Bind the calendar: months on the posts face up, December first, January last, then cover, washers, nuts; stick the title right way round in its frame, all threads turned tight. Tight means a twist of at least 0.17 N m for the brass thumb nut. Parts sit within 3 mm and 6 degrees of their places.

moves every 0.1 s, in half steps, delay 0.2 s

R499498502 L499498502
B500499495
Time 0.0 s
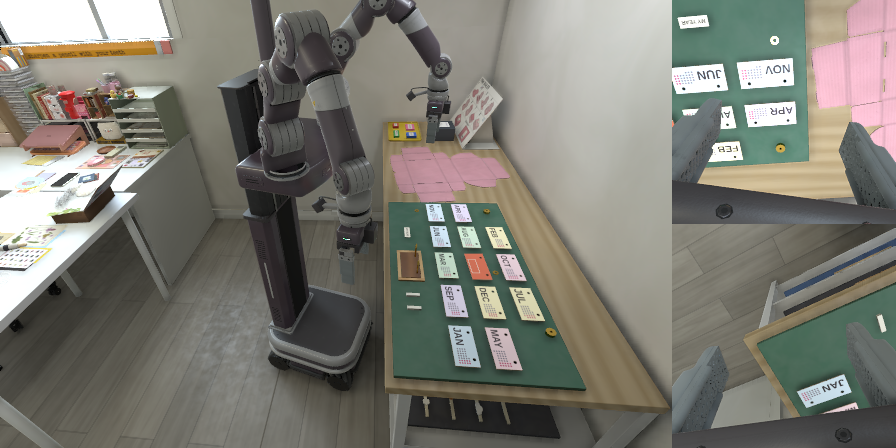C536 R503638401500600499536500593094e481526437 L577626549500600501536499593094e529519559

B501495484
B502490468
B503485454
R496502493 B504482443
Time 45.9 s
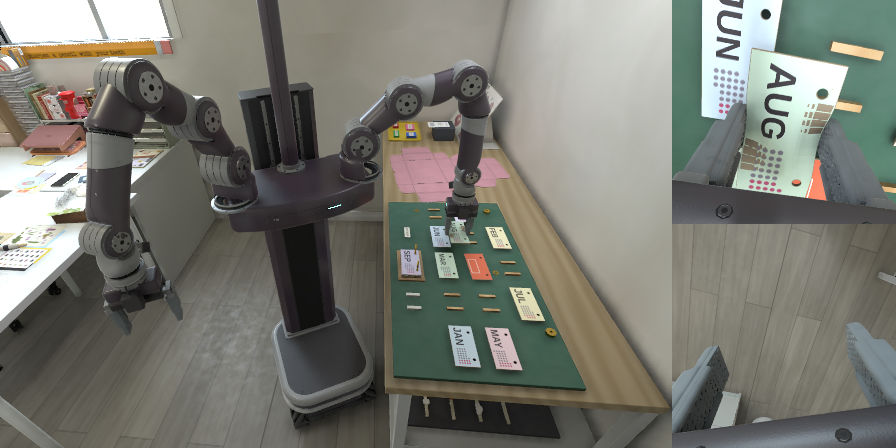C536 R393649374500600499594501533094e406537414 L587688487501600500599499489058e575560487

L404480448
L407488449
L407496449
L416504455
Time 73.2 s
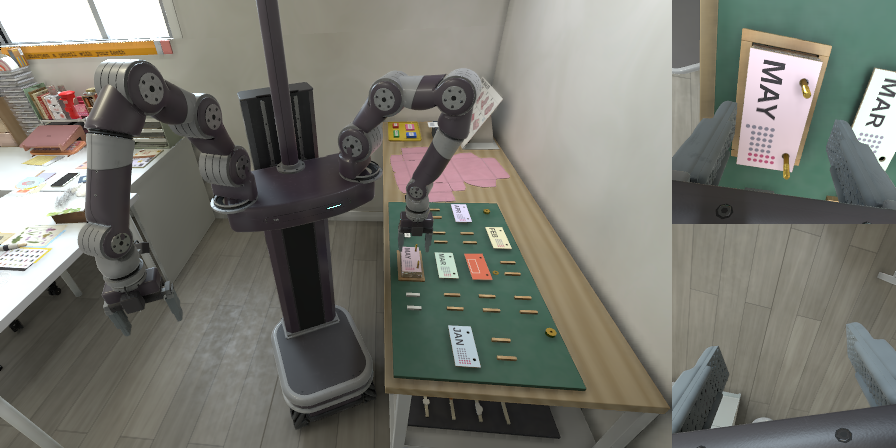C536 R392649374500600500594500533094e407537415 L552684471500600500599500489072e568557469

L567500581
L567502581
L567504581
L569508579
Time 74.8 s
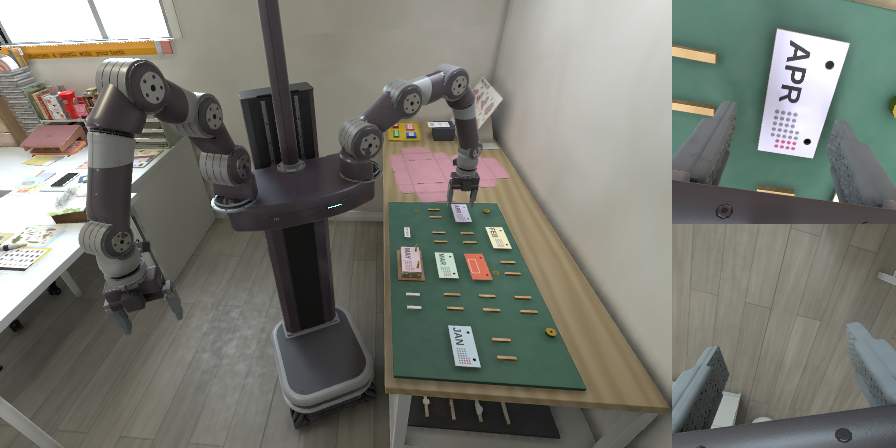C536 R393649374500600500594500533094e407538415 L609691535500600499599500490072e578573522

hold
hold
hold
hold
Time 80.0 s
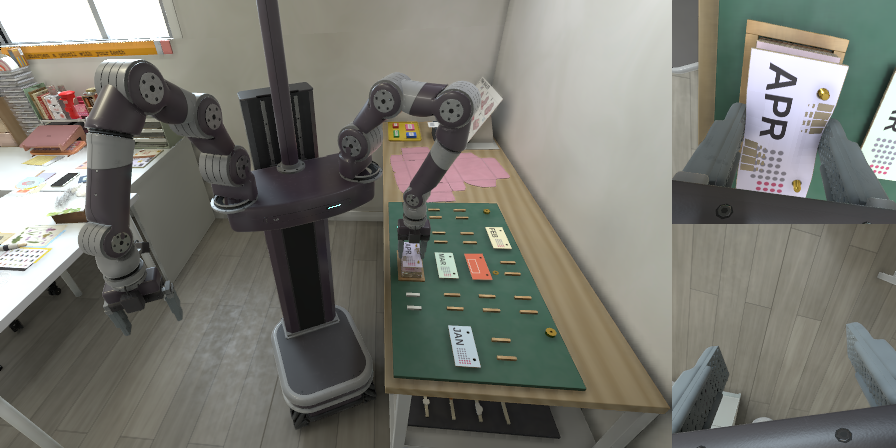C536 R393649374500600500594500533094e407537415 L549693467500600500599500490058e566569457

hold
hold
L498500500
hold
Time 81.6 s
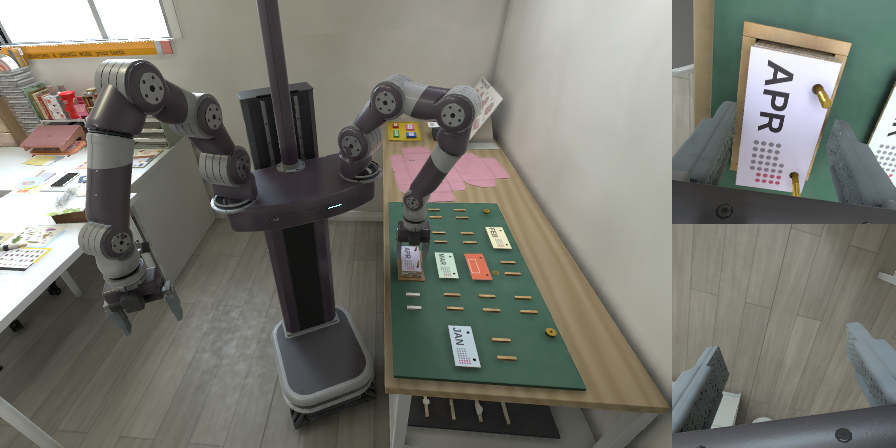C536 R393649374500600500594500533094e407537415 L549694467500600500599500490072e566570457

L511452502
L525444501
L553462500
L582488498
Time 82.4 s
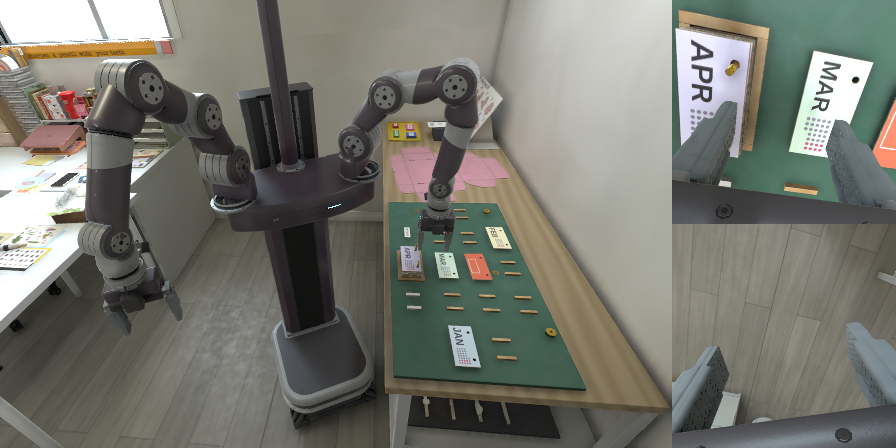C536 R393649374500600500594500533094e407537415 L570685466500600500599500490072e568558467

L527528500
L514518499
L506508501
hold
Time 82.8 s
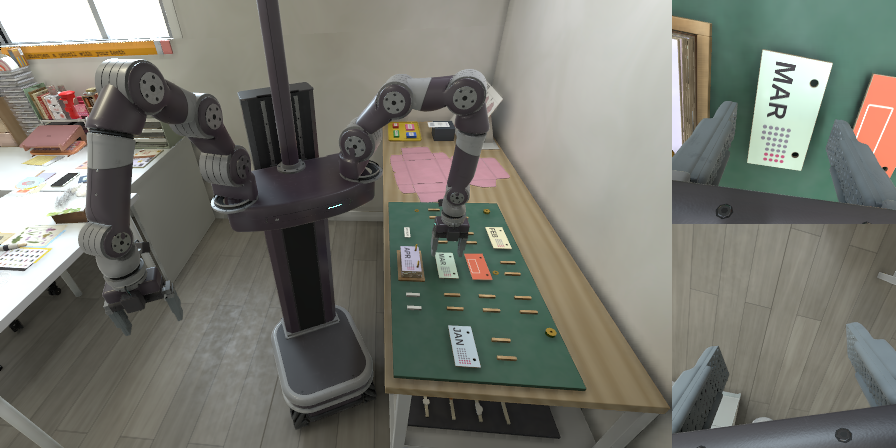C536 R393649374500600500594500533094e407537415 L577692466500600500599500490072e573564468

hold
hold
hold
L499514496
L498528490
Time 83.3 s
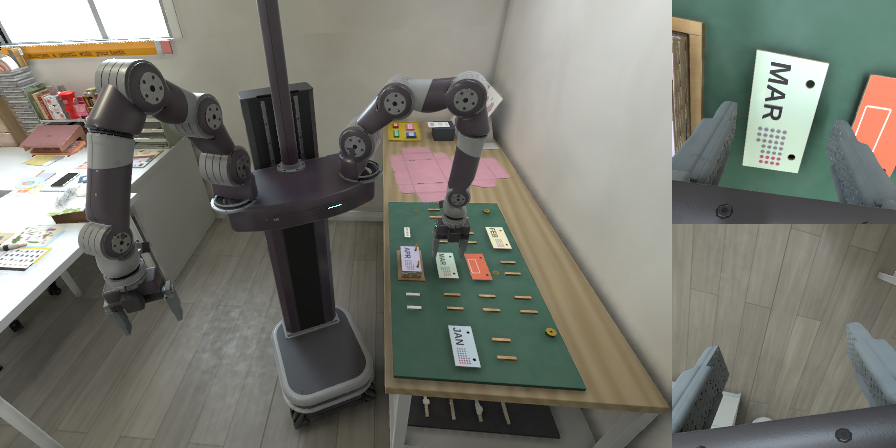C536 R393649374500600500594500533094e407537415 L578692466500600500599500490072e573565468

L496536493
L497534497
L500522498
L500508500498500500486
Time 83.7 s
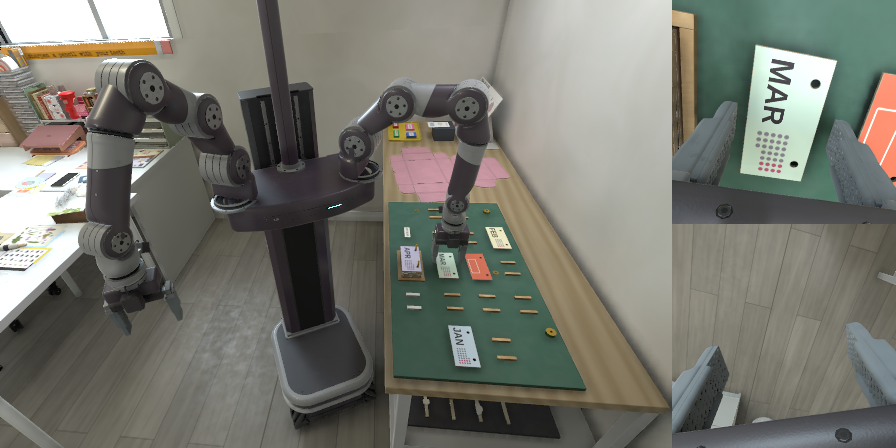C536 R393649374500600500594500533094e407537415 L577698464500600500599500490072e575572465

hold
L498498500500500500500
L498498500500500500497
L500498500500500500490
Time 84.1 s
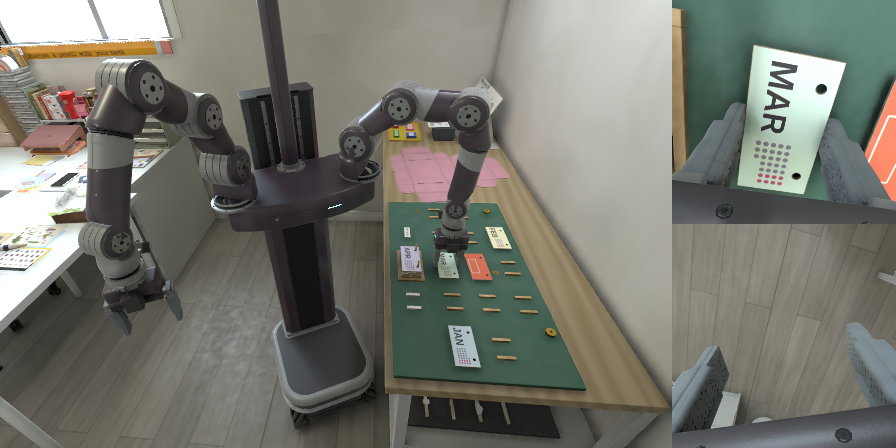C536 R393649374500600500594500533094e407537415 L577700464500600500599500490058e576573465

hold
L498496500500500500509
L498486502
L498470502
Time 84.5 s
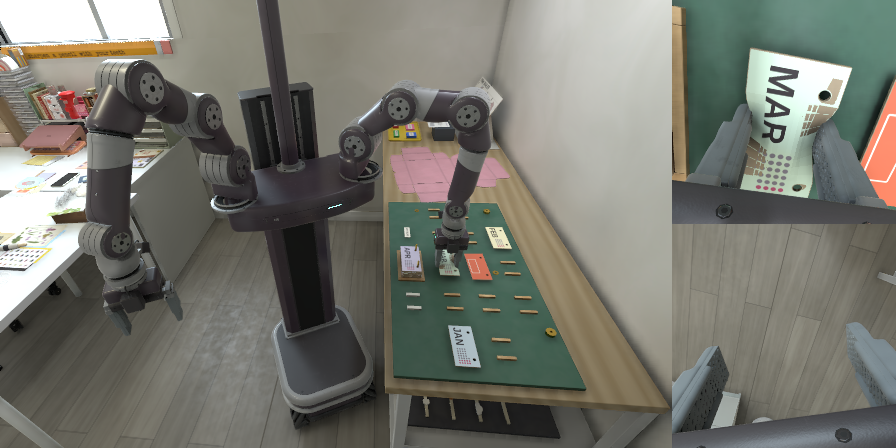C536 R393649374500600500594500533094e407537415 L577700463500600500599500490048e576573465

L492444502
L480424502
L452434507
L425456511
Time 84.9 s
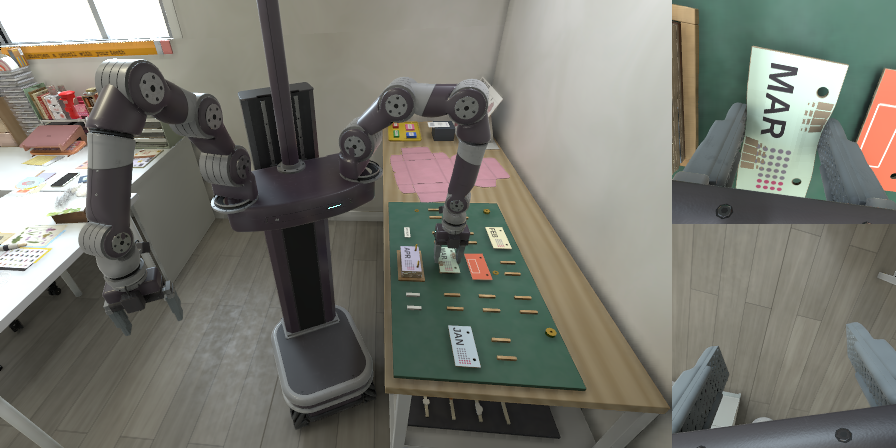C536 R393649374500600500594501533094e407537415 L576691463500600500599500490058e571562466

L411478514
Re500500502 L409494514e482498475
L419504512
L439512510500502500500
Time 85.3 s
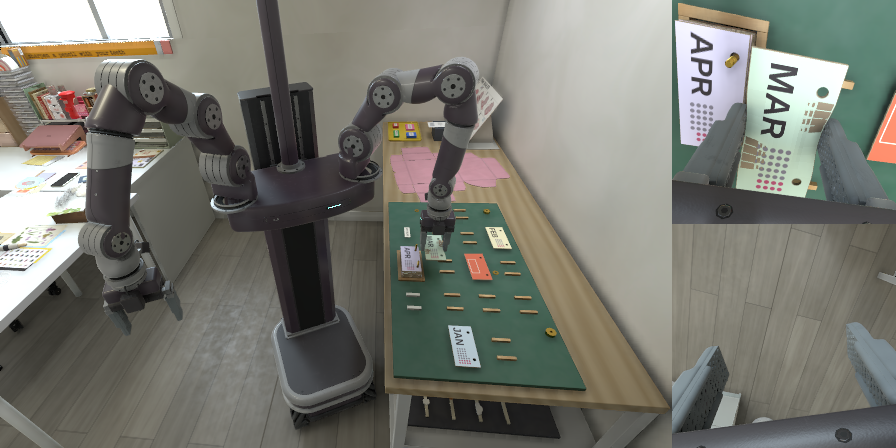C536 R392649374500600500594500533094e407538415 L560683466500600500599500490058e564556463

L464516506
L484516503
L495510503
hold
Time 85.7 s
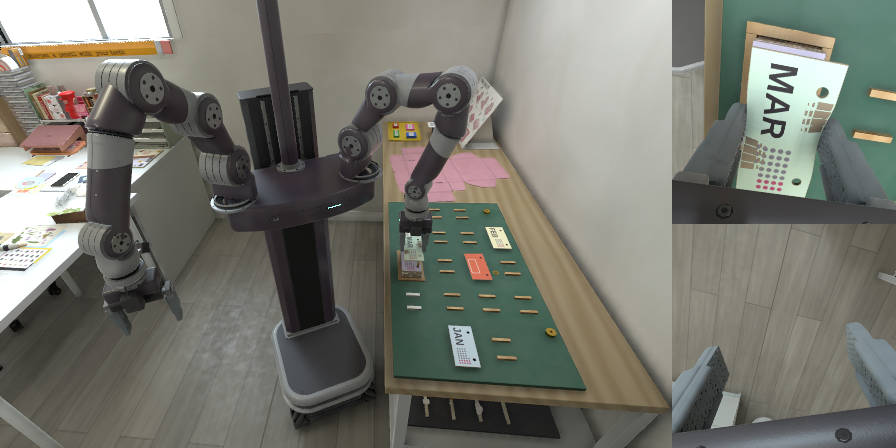C536 R392649374500600500594500533094e407538415 L549686467500600500599500489058e563561459

hold
hold
L500504500
L502508498
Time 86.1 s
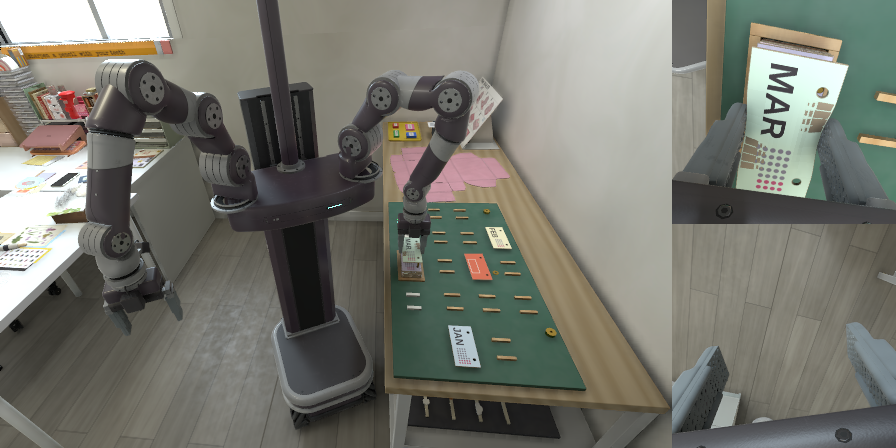C536 R393649374500600500594500533094e407538415 L548687467500600500599500489058e564562459

L502512498500498500500
L502514500
L500516502500500500500
L498518502
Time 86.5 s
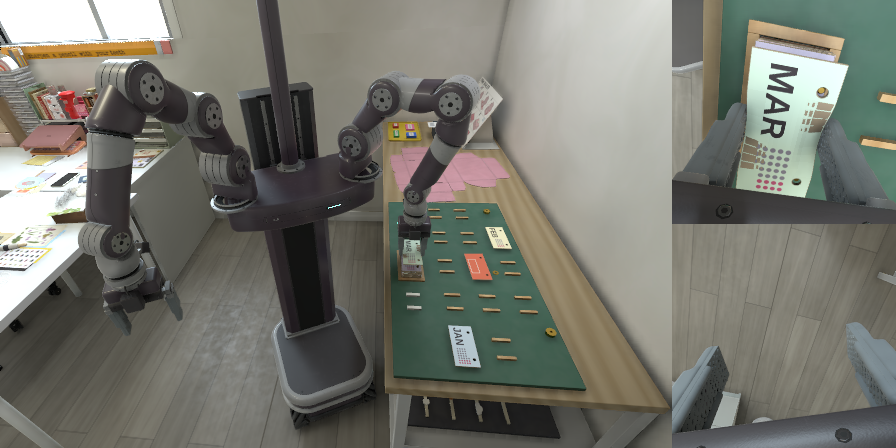C536 R393649374500600500594500533094e407538415 L549689467500600500599500490058e565565458

L500514502
L500508502500500500515
L500504500
hold
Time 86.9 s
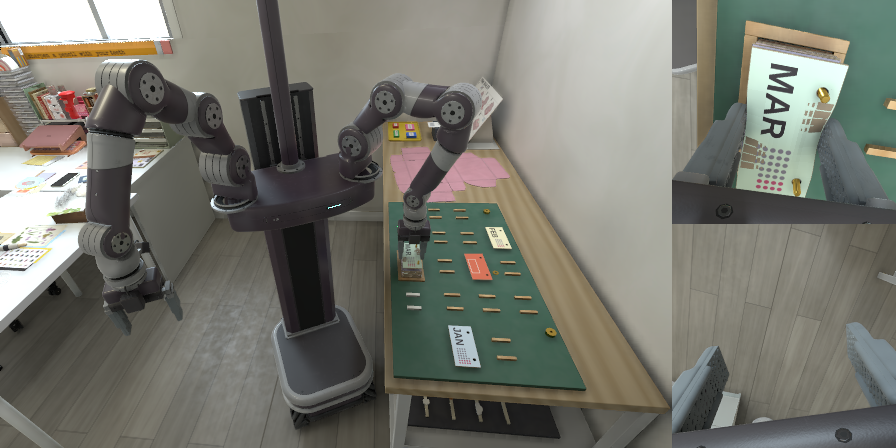C536 R393649374500600500594500533094e407538415 L549693467500600500599500490064e566568457

L498498502
hold
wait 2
L500484502
L503466503
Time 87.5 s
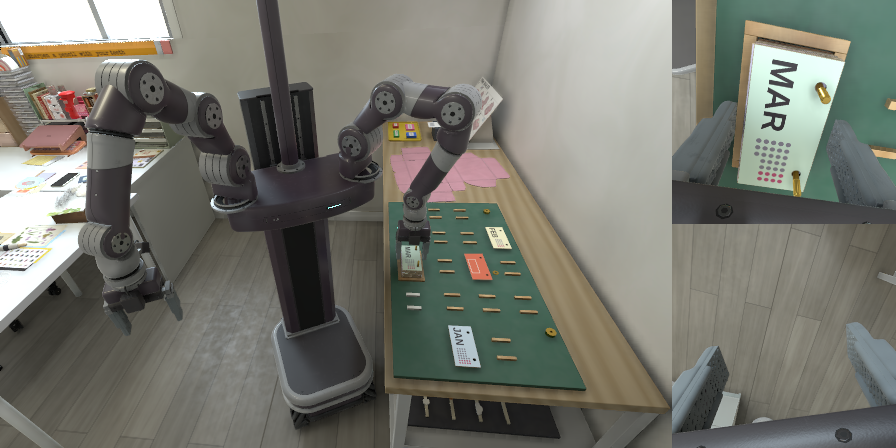C536 R393649374500600500594500533094e407538415 L549693467500600500599500490073e566568457

L523454511
L548454520
L574470530
L595490538
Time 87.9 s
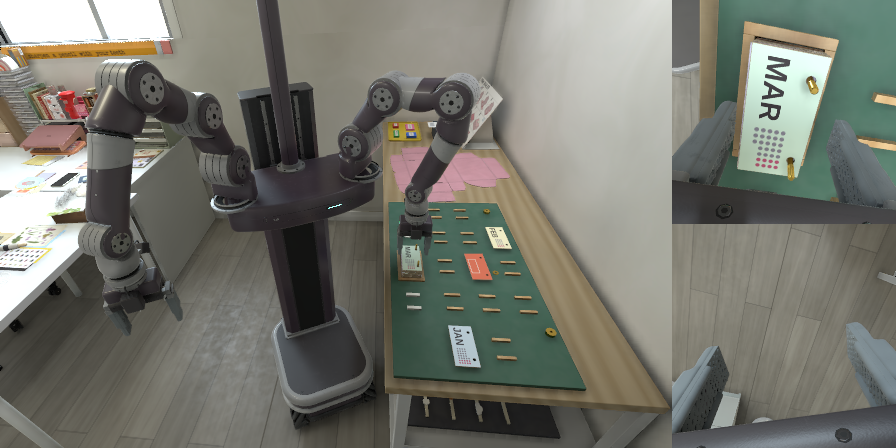C536 R392649373500600500594500533094e407538415 L552685468500600500599500489073e565558464

L603502540
L603506538500500500500
L601510539
L599512539
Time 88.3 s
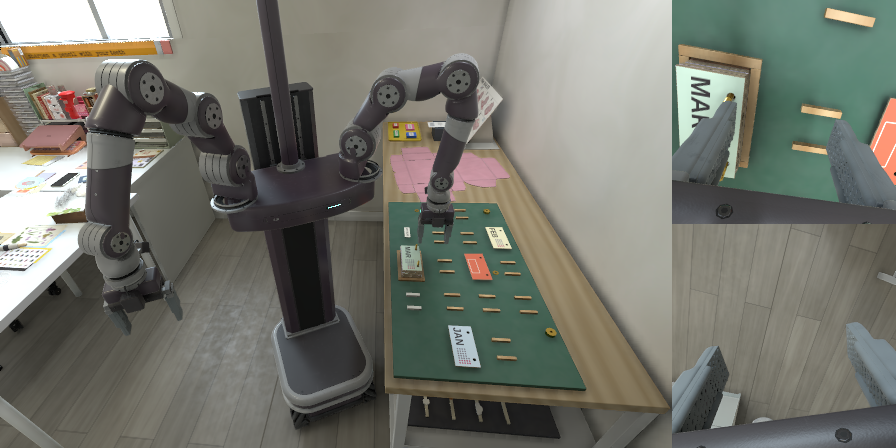C536 R393649374500600500594500533094e407538415 L573684476500600500599500489073e571557478

L601514539
L601514539
L603514538500500498500
L599512539
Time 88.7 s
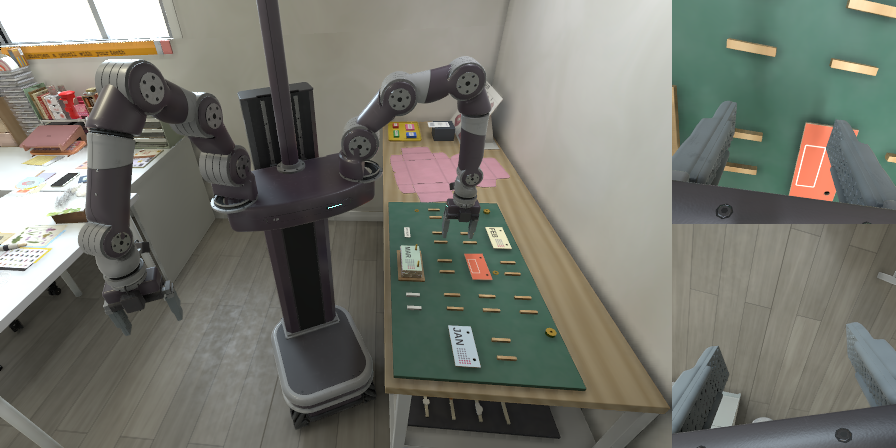C536 R393649374500600500594500533094e407538415 L595687484499600500599501489073e578562487

L599512539
L599512537
L587512532500500498500
L572510527
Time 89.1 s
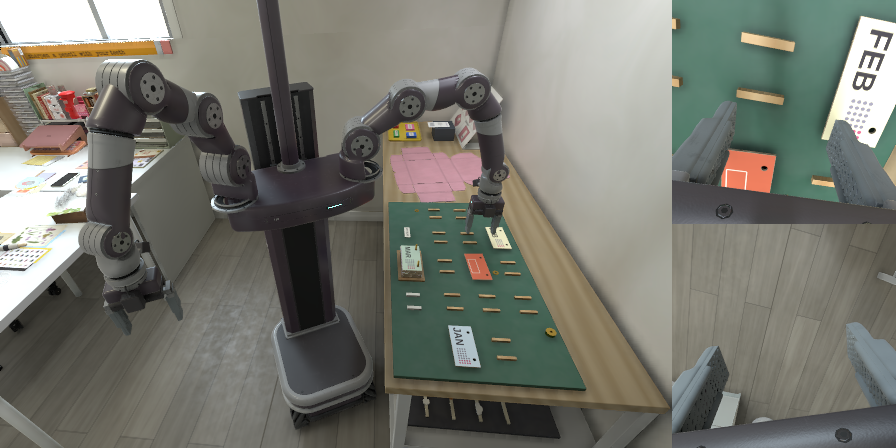C536 R393649374500600500594500533094e407538415 L617690492499600500599501489073e584572493

L549506520
L529502512
L513500505
hold
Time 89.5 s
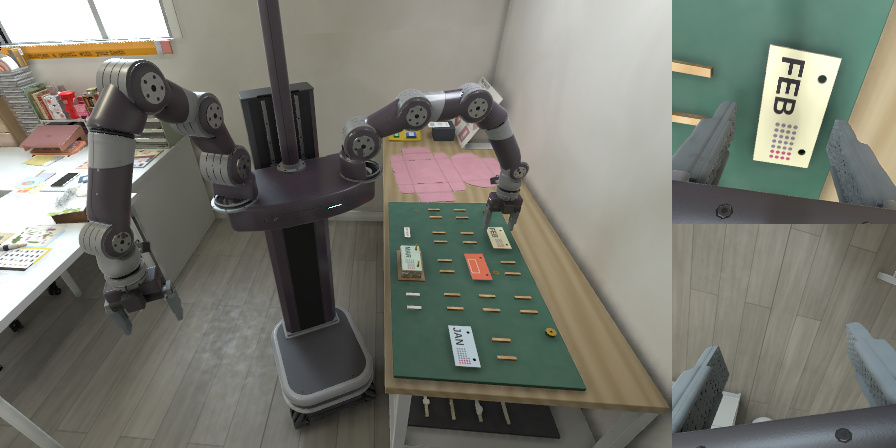C536 R393649374500600500594500533094e407538415 L631692497499600500599501489073e587580496

hold
hold
hold
hold
hold
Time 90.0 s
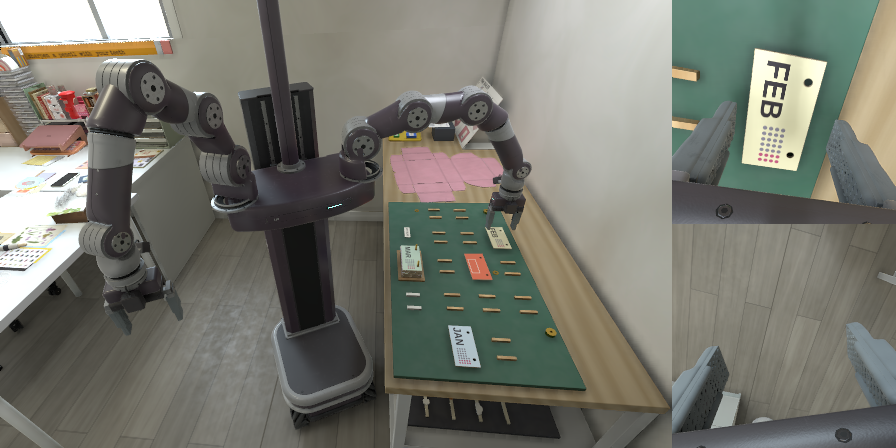C536 R393649374500600500594500533094e407538415 L632692498500600500599500489073e587581496

hold
L495514495
L494532491
L494540491
L497536495
L498522498
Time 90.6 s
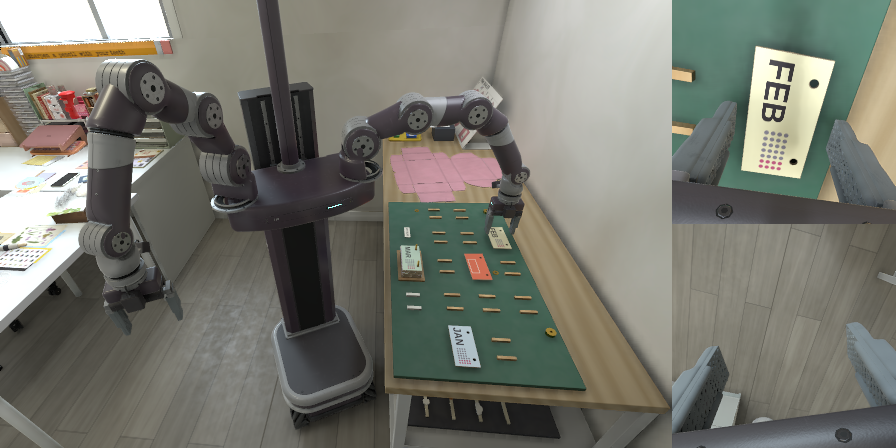C536 R393649374500600500594500533094e407538415 L631698496500600500599500489073e588585495

L498508500500500500485
L498500500
L498498498
hold
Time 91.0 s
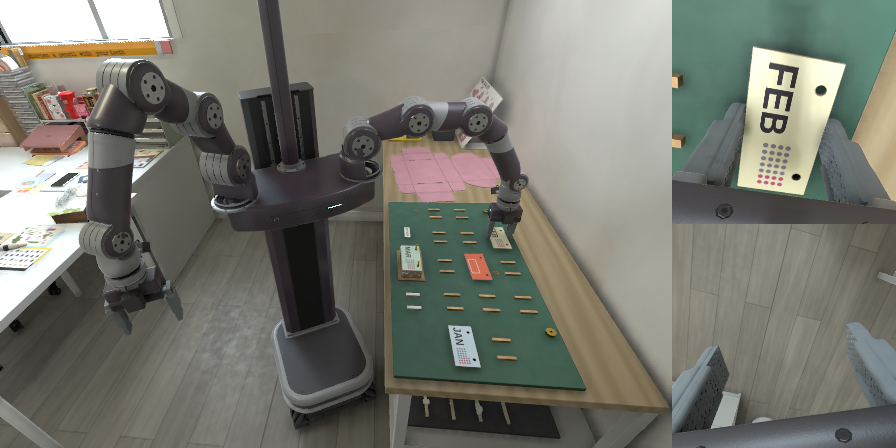C536 R393649374500600500594500533094e407538415 L631701496500600500599500489058e589589494

hold
hold
L498494500
L496482499
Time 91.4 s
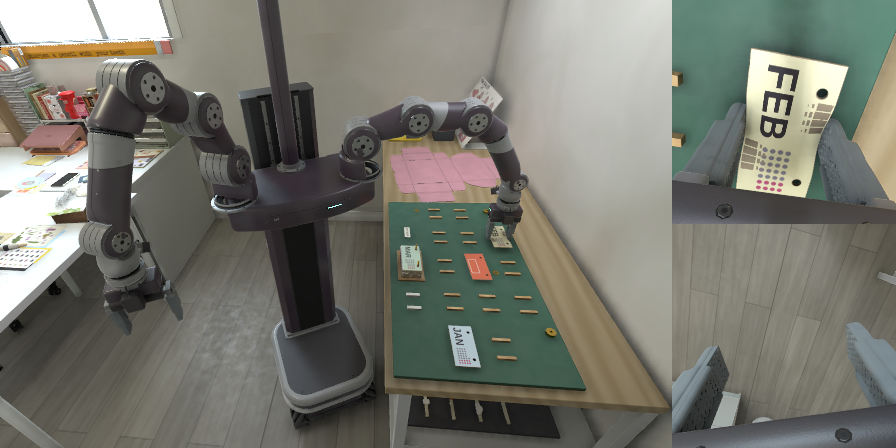C536 R393649374500600500594500533094e407538415 L631701495500600500599500489058e589588494

L489468498
L463460490
L434458478
L413468470
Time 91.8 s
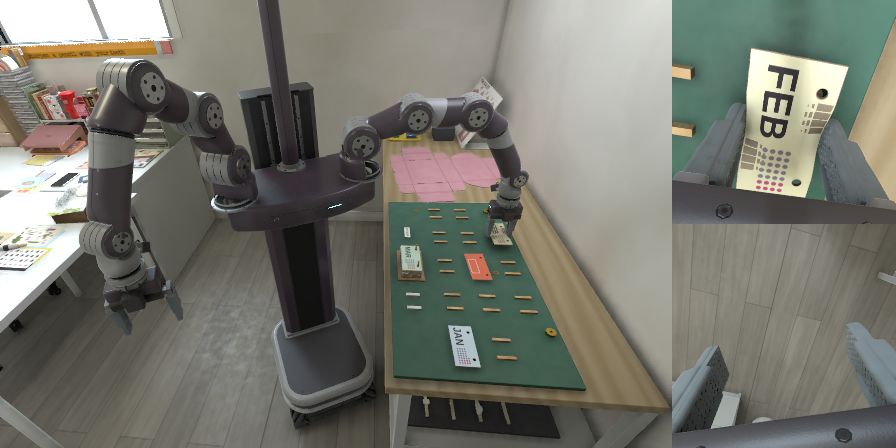C536 R393649374500600500594501533094e407538415 L628696494500600500599500489058e587581494

L402476467
L398480465
L398482467
L398484467
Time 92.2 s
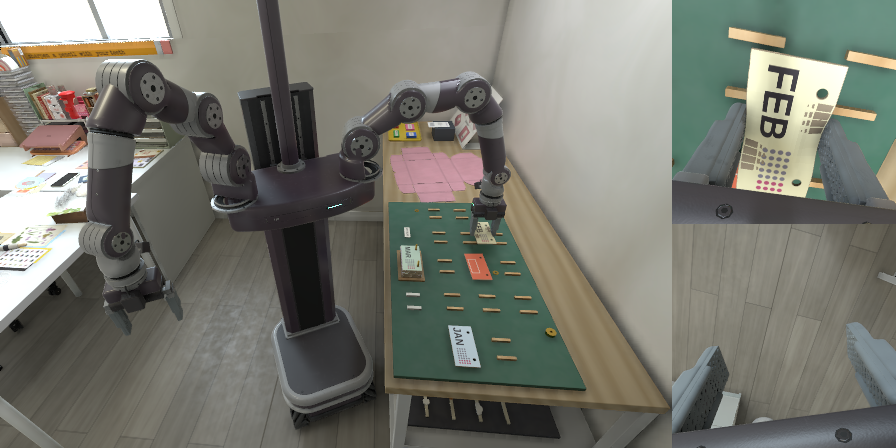C536 R393649374500600500594501533094e407538415 L608690487501600500599499489058e581568489

L398482465500500502500
L398482465
Re500500502 L400484467e479474462
L400486467e480478457
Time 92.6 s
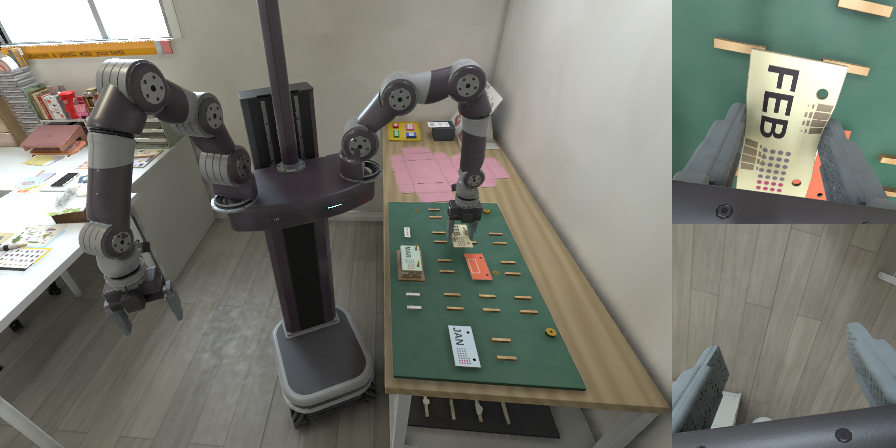C536 R393649374500600500594501533094e407538415 L586686480501600500599499489058e574559482

Re500498500 L400486465e475484450
L398492465500500500500
L398498467
L411504471
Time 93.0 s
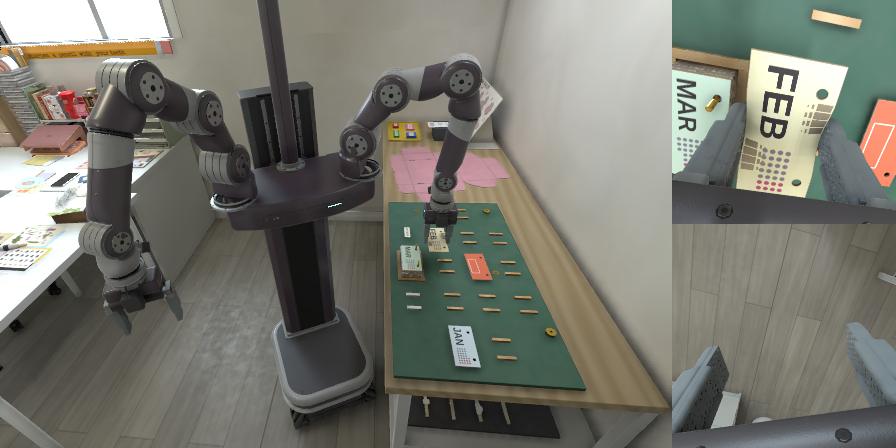C536 R393649374500600500594501533094e407538415 L564683472501600500599499489058e569556471

L429510475
L458516485
L481518496
L494512501
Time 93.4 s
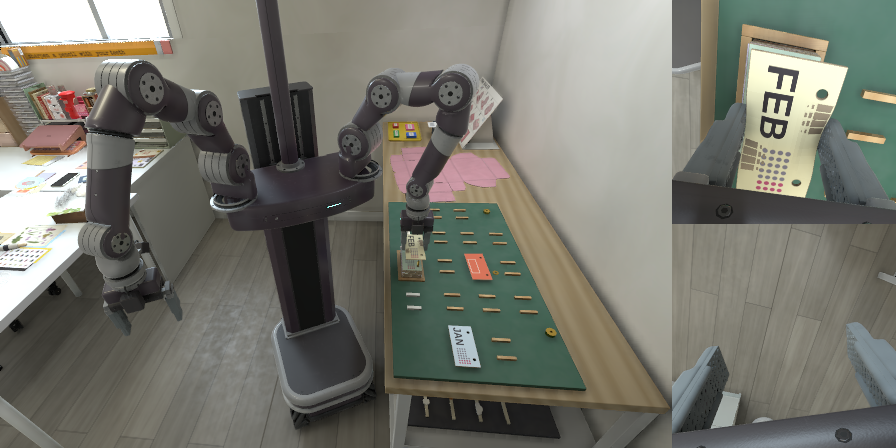C536 R392649373500600500594500533094e407538415 L549685467501600500599499489058e564560459

hold
L500500500
hold
hold
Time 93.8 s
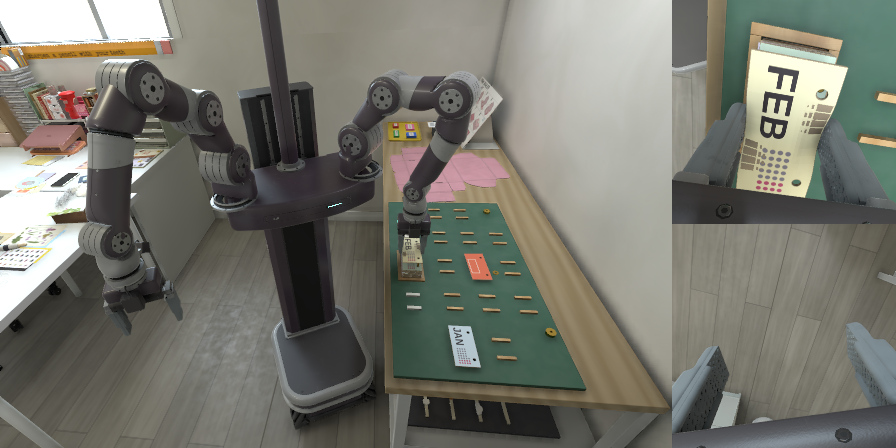C536 R393649374500600500594500533094e407538415 L548687467500600500599500489058e564562458

L500504502
L502508502
L500512502
L500514502
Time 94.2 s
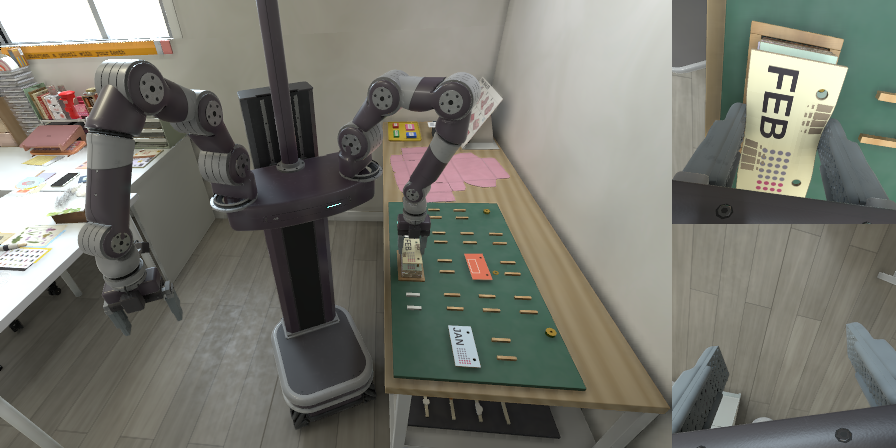C536 R393649374500600500594500533094e407538415 L548688467500600500599500489058e565563458

L500514500
L498514500
L498510502
L500506502500500500514
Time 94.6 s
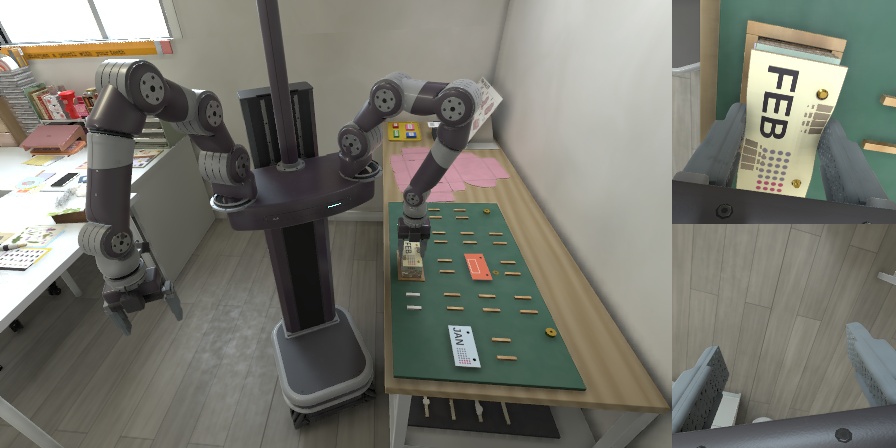C536 R393649374500600500594500533094e407538415 L548691467500600500599500489058e566567457

L500502502
hold
hold
hold
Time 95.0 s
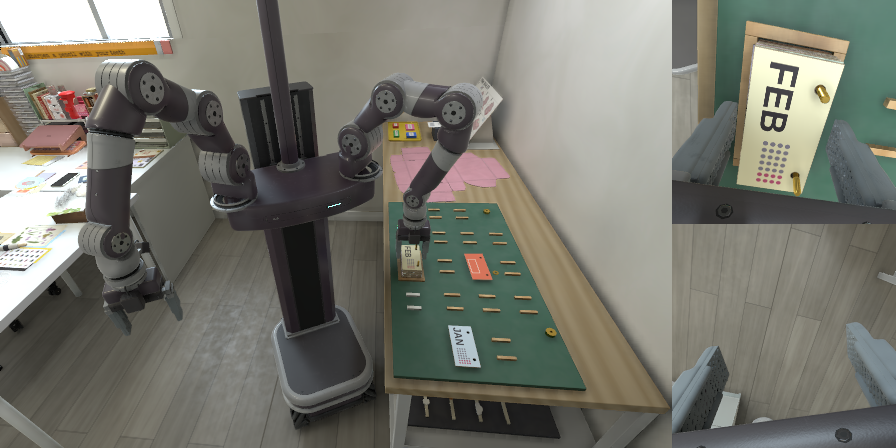C536 R393649374500600500594500533094e407538415 L549692467500600500599500489072e566568457

hold
hold
hold
L500500502
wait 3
L498482502
L502466498
L506458474
L514458444
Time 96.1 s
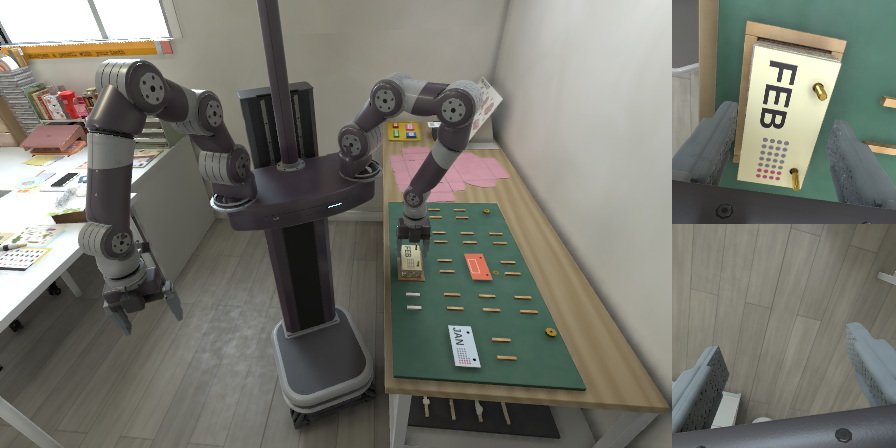C536 R393649374500600500594500533094e407538415 L549689467500600500599500489072e565564457

L520472418
L525490402
L530500395
L532502395
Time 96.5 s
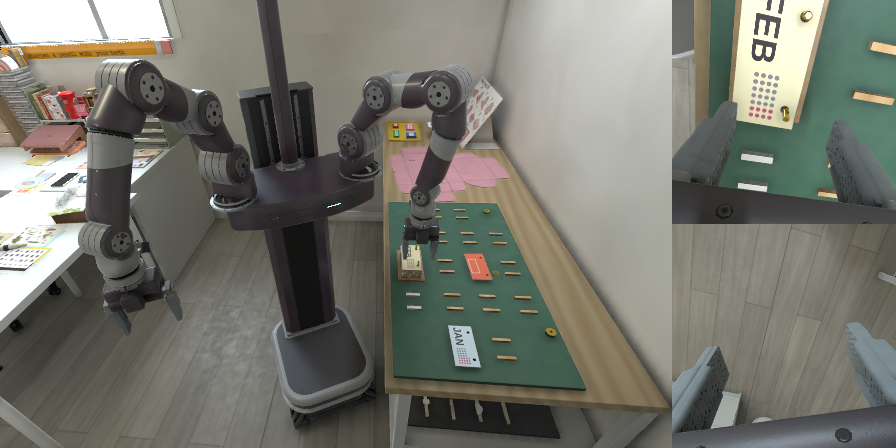C536 R392649374500600500594500533094e407538415 L553683450501600501599499489072e555556448

L530506397e485514460
L530512395498500500500e484528465
Re500500500 L532514395
L528516397
